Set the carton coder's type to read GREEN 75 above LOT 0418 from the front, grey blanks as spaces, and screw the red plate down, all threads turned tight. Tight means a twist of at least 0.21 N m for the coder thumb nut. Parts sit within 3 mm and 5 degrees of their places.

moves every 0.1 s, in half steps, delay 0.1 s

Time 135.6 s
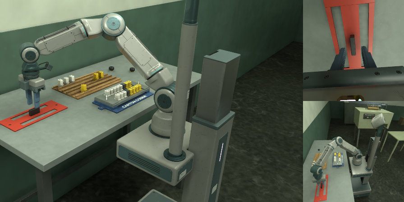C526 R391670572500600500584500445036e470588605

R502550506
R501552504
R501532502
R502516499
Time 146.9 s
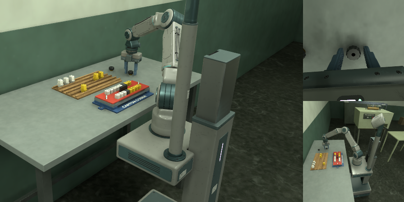C526 R485681712500600500595500470037e536587649

hold
hold
R500500500500500500494
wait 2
R500478500
R500450500498498501500
R502420493498496501500
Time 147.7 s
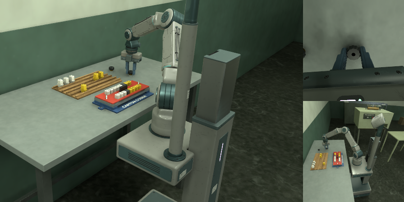C526 R485680712500600500595500470029e536586649

R503410481500492500500
R510424450500488500500
R518452419500486500500
R524478401500484500500
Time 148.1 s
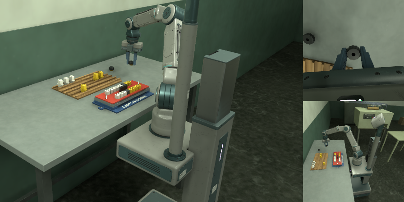C526 R485663708500600500597500475029e537579641

R526492392500484500500
R526498392498484501500
R526500392498484501500
R524500395498484501500
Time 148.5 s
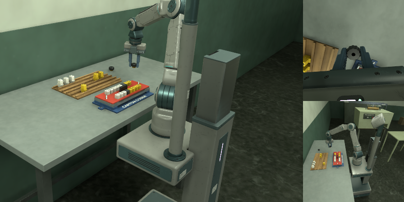C526 R491661687500600501599500486029e541567623

R524500395500484500500
R523498399499484498500
R523500403499484498500
R517502421498486501500
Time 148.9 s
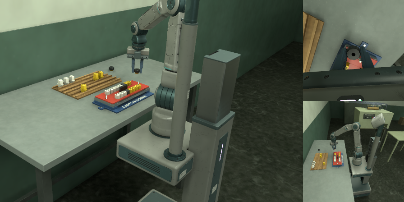C526 R496661666500600501600500498029e538559601

R513506439498490501500
R509508463
R507508480500498500500
R504504493
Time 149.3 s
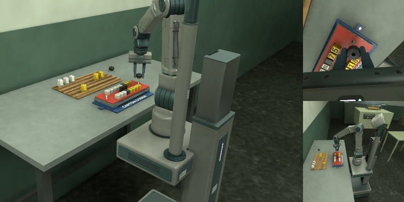C526 R499662652500600500600500505029e530557585

R501502498
hold
hold
R499500502
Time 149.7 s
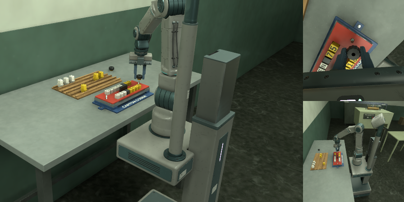C526 R499663651500600500600500505029e529557583

R498502507
R498506509
R499506511
R499506511499500498500
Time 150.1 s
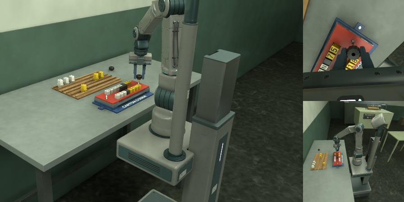C526 R499663652500600500600500505029e530557585

R499506511
R498508509
R500508506
R499508502
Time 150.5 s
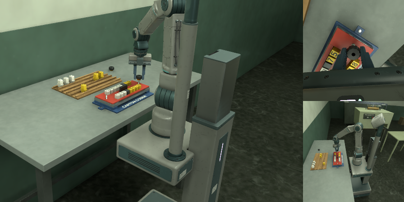C526 R499665654501600500600499505029e533557590

R500510500
R500510500
R502510499
R502512499
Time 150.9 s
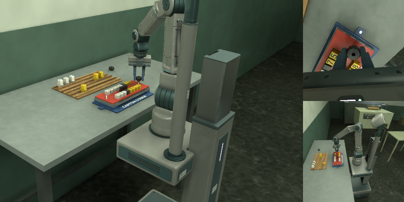C526 R499667655501600500600499505029e534557592

R500512500
R500510500
R500508500
R500508500
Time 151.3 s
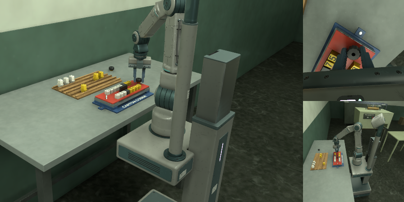C526 R499669655501600500600499505029e535558594

R500500500
hold
hold
hold
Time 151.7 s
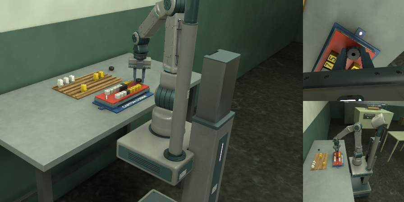C526 R499669655501600500600499505029e535558595

hold
hold
R500500500498546501500
R500500500500592500500
R500502500499618498500
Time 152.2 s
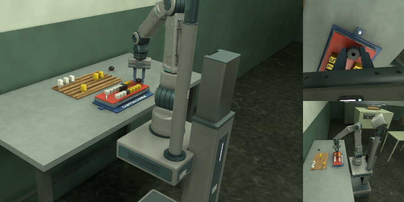C526 R499669655500600500599500485029e535558595

R500502500498618501500
R500502500500620500500
R500502500499620498500
R502502499500620500500
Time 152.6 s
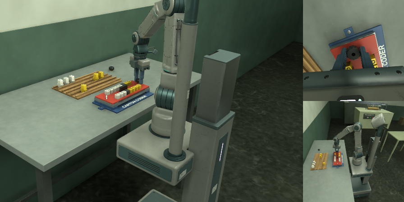C526 R499669655501600500556499417029e534558594

R502502499500618500500
R502502499500620500500
R501502498500620500500
R501502498500620500500
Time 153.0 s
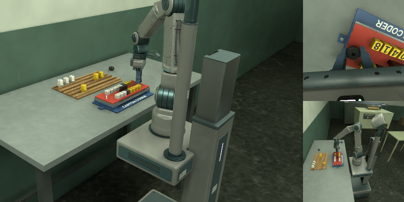C526 R499669655501600500475500403029e533558594

R501502498500620500500
R501502498500620500500
R501502498500618500500
R501502498500618500500
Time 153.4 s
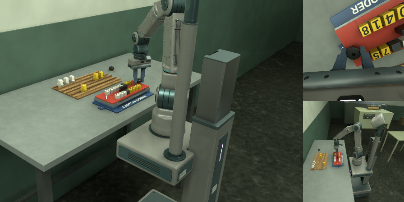C526 R499669655501600500411500454029e533558594

R501502498499620498500
R501502498499620498500
R499502498500620500500
R499502498500620500500
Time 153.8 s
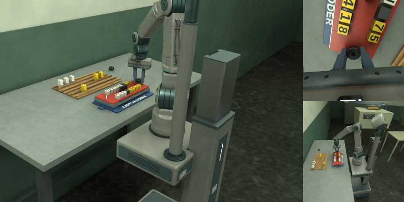C526 R499670655501600500406501534029e532558594

R499502498499620498500
R499502498499618498500
R499502498500618500500e505500503
R499502498500620500500
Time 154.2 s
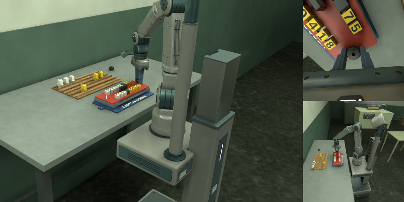C526 R499670655501600500463501593029e532558594

R499502498499620498500
R499502498499620498500
R499502498500612500500
R499502498500572500500
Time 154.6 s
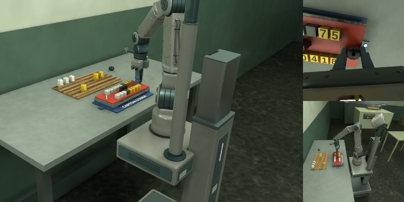C526 R499670655501600500544500590029e532558594

R500502500500530500500
hold
hold
R500502500500498500511
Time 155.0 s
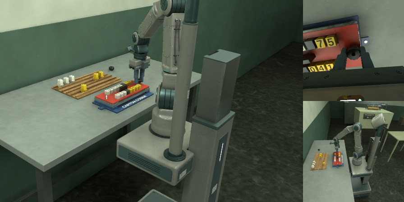C526 R499670655501600500563500578029e532558594

hold
hold
R500500500500500500500
R500498500500492500500
R500498500500456500500
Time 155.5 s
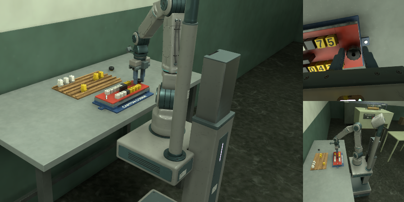C526 R499670655501600500563500578040e532558594

R500500500500414500500
R500500500500390500500
R500500500500386500500
R500500500500386500500
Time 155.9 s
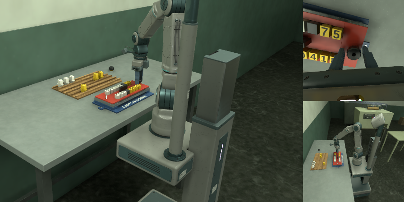C526 R499670655501600500518500598040e532558594

R500500500500386500500
R500500500500384500500
R500500500500384500500
R500500500498386501500
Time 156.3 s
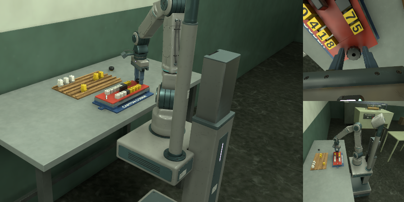C526 R499670655501600500442500581040e532558594

R500500500498386501500
R500500500500386500500e507500504
R500500500500386500500
R500500500500386500500
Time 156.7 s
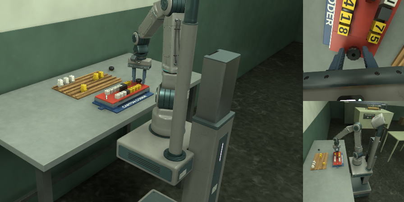C526 R499670655501600499401501514040e533558594

R498500501500384500500
R500500500500384500500
R502500499500386500500
R500500500500386500500
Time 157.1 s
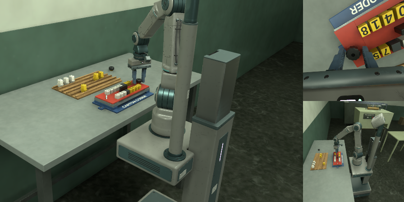C526 R499670655501600500421500438040e533558594

R500500500500386500500
R500500500500386500500
R500500500500386500500
R500500500500384500500
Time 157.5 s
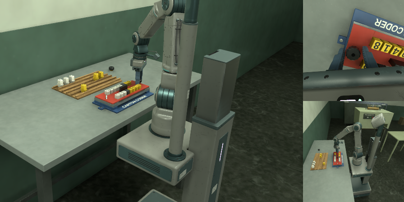C526 R499670655501600500489500401040e533558595

R500500500500384500500e509502504
R500500500500386500500
R502500499500386500500
R500500500500386500500
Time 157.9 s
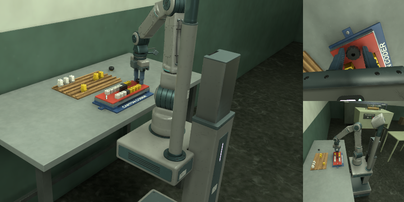C526 R499670655501600500564499424040e535558595

R500500500500392500500
R500500500500430500500
R500498500500472500500
R500500500
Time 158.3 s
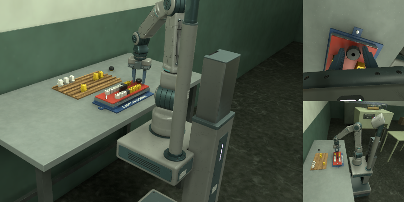C526 R499670655501600500598499483040e535558595

R500500500500500500484
hold
hold
hold
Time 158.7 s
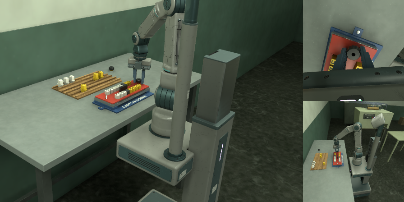C526 R499670655501600500599499485029e535558595

R500500500500508500500
R500500500500546500494
R500500500500590500500
R500500500500614500500
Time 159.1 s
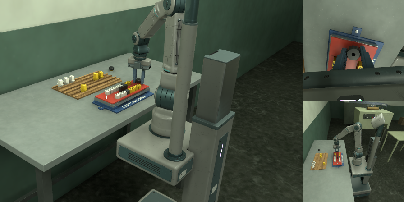C526 R499670655501600500594499465029e535558595

R500500500500618500500
R502500499500620500500
R502500499500620500500
R502500499500620500500
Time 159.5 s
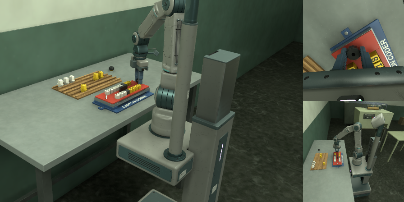C526 R499670655501600500537499407029e534558595

R502500499500618500500
R502500499499620498500
R501500498499620498500
R501500498500620500500
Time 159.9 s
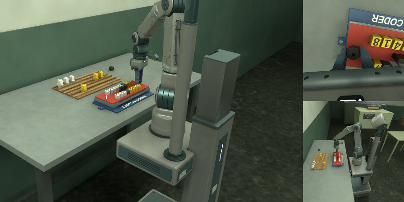C526 R499670655500600499456500410029e533558595

R501500498500618500500
R501500498499618498500
R501500498499620498500
R501500498499620498500
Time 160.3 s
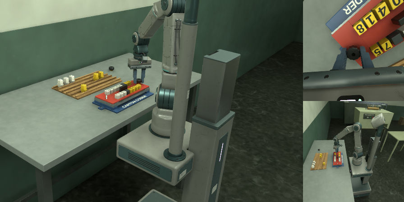C526 R499670655500600500404500473029e533558594

R501500498499620498500
R501500498499618498500e504500501
R499500498499618498500
R499500498499620498500
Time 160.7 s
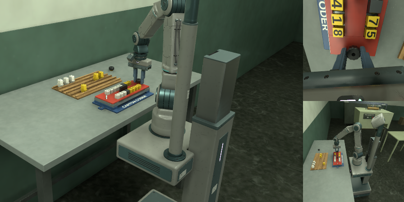C526 R499670655500600500415500553029e532558594

R499500498499620498500
R499500498500620500500
R499500498500618500500
R499500498500618500500
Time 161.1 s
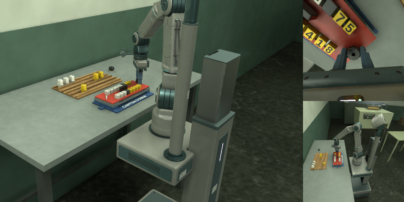C526 R499670655500600500483500599029e532558594

R499500498500612500500
R499500498500574500500
hold
hold
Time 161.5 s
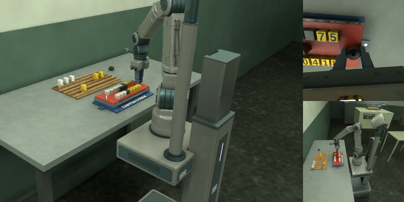C526 R499670655501600500545500589029e532558594

hold
R500500500500500500511
hold
hold
hold
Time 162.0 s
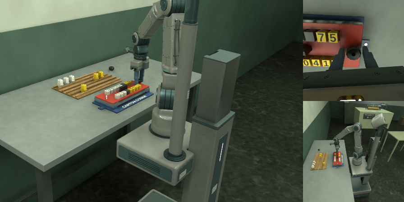C526 R499670655501600500545500589040e532558594

R500500500500476500500
R498500501498432501500
R500500500498398501500
R500500500500388500500
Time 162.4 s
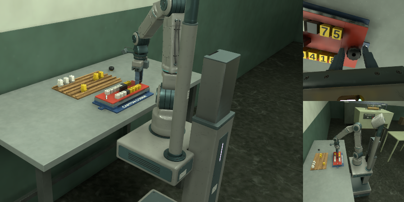C526 R499670655500600499517501599040e532558594

R499500498500386500500
R500500500500386500500
R501500502500384500500
R500500500500386500500e507500504
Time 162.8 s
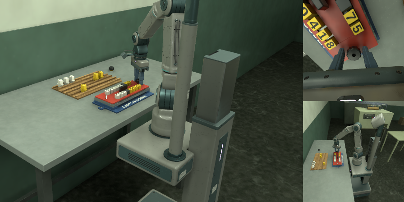C526 R499670655501600500441501581040e532558594

R499498498500386500500
R502500499500386500500
R500500500500384500500
R498500501498384501500
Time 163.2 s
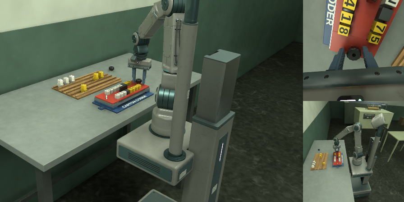C526 R499670655501600500401501514040e533558594

R500500500498386501500
R500500500500386500500
R500500500500386500500
R500500500500386500500
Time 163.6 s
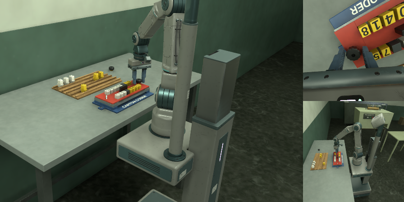C526 R499670655501600500422500438040e533558595

R500500500500386500500
R500500500500384500500
R500500500500384500500e507500504
R500500500500386500500
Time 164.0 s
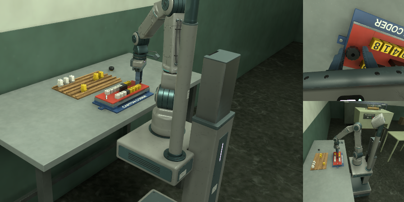C526 R499670655501600499491500400040e533558595

R502500499500386500500
R500500500500386500500
R500500500500386500500
R500498500500386500500
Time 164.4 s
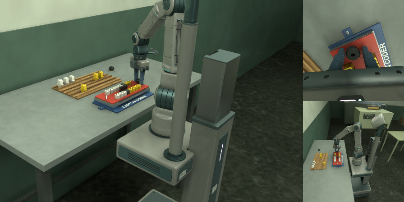C526 R499670655501600500565499424040e534558595

R500498500500384500500
R500500500500384500500e510502508
R500500500498410501500
R500500500500454500500
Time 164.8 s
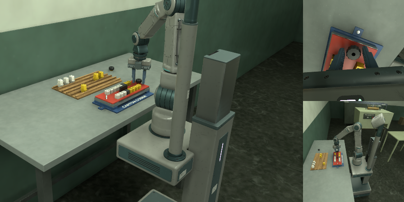C526 R499670655501600500600499494040e535558596

R498500501500486500500
R500500500
R502500501500500500484
hold
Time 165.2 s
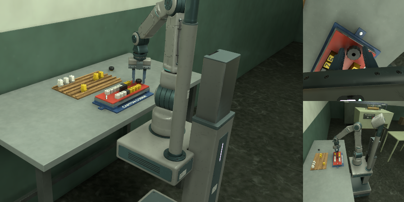C526 R499670655501600499600499506039e536558596

hold
hold
R500500500500526500494
R500500500500570500500
R500500500500604500500
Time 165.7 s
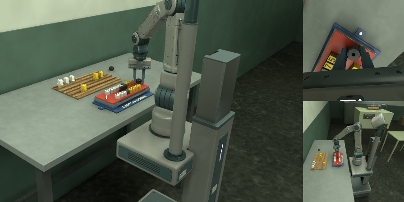C526 R499670655501600500600499500029e536558596

R500500500500618500500
R500500500500620500500
R500500500500620500500
R500500500500620500500
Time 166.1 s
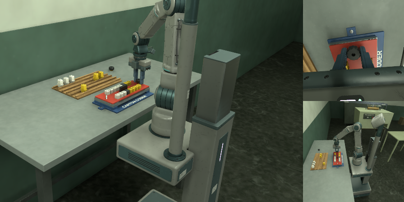C526 R499670655501600499572499430029e535558596

R500500500502618499500
R502500499502618499500
R502500499500620500500
R501500498499620498500
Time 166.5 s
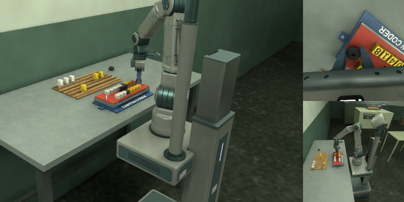C526 R499670655500600499497499400029e534558595

R501500498499620498500
R501500498499618498500
R501500498499620498500
R501500498499620498500
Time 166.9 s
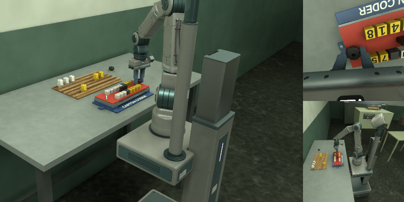C526 R499670655500600499423500436029e533558595

R501500498499620498500
R501500498499618498500
R501500498499618498500
R499500498499620498500
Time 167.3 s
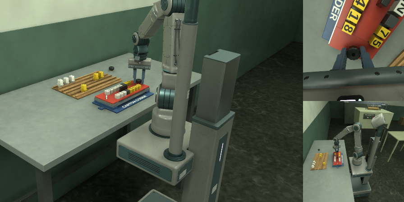C526 R499670655500600500401500514029e532558594

R499500498499620498500
R499500498499618498500
R499500498499618498500e505500505
R499500498499620498500
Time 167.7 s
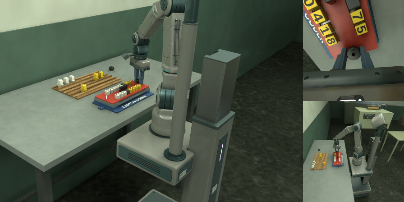C526 R499670655500600500444500583029e532558594

R499500498500620500500
R499500498500620500500
R499500498500620500500
R499500498500594500500
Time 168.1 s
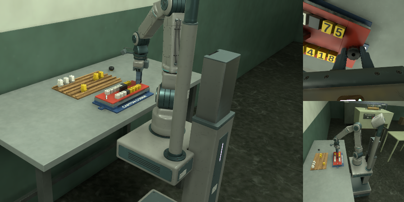C526 R499670655501600500525500597029e532558594

R499500498500550500500
hold
hold
hold
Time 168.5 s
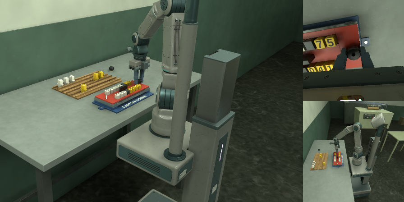C526 R499670655501600500563500578029e532558594

R500500500500498500511
hold
R500500500
hold
